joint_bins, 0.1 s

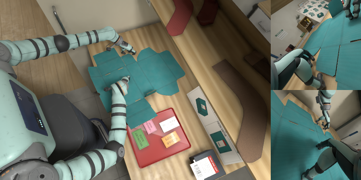R joints 41 11 -53 80 42 -66 41, 464 62 13, 3 1 -100, 76 65 3, 81, tips 13 -9 103, 18 89 104, 3 90 105. L joints 45 29 -25 40 95 -54 -44, 610 253 1, 10 -9 -99, -73 67 -14, 29, tips 12 -11 91, 13 -68 92, 5 -37 62. Torso joints 348. Base. Camera 281 -315 912, 23 33 -92, 85 -53 2

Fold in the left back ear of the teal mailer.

128 128 128 128 128 128 128 227 128 128 128 128 128 128 128 128 128 127 128 128 130 127 128 130 94 128 128 128 128 128 128 128 128 128 128 128 128 128
